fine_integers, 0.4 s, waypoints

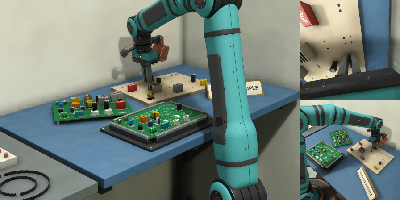R 662 -301 26, -4 -14 -99, 98 -21 0, 11. Base. Camera -584 1161 601, 61 -72 -33, -77 -64 -1
66201,-30124,2591,23742,19096,-1799,1086,0,0,0

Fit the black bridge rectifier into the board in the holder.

66152,-30363,2446,24494,19704,-51,1087,11,-9,-3
